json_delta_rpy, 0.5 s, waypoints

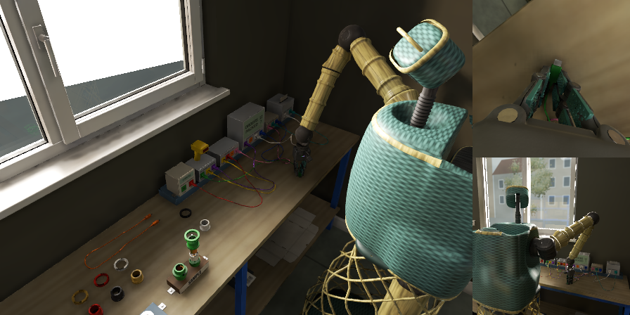R 553 -259 18, -1 -1 -100, 70 72 -1, 16. Camera -107 1064 1162, 51 -62 -59, -77 -64 1

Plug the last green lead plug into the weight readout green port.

{"arm": {"position": {"x": -0.1, "y": -0.1, "z": 20.0}, "rotation": {"roll": 0.3, "pitch": 0.0, "yaw": -0.1}, "grip": 0.00}}
